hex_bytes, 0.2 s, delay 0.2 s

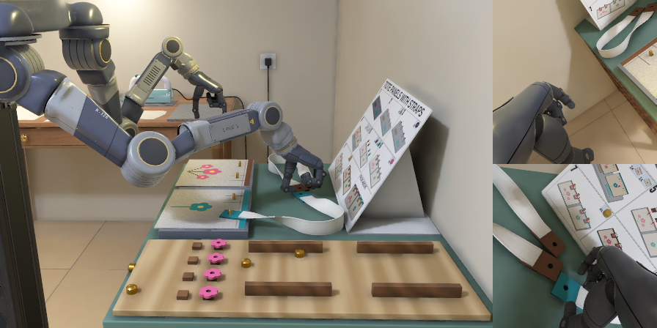R 134 460 1205, 0 100 0, 93 1 37, 28, tips 16 17 107, 16 77 108, 6 44 74, -10 40 66, -22 39 60. L -118 345 1602, 0 100 0, -100 0 5, 46, tips 15 -5 124, 15 -89 125, 6 -44 74, -10 -40 66, -21 -39 59. Base. Camera 473, 0 30 95, 100 1 0

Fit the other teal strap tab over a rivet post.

7FA7F982C800800800B6080080080080080080080080080080080080080080080080080080080080080084A800800800800800800800800800800800800800800800800800800
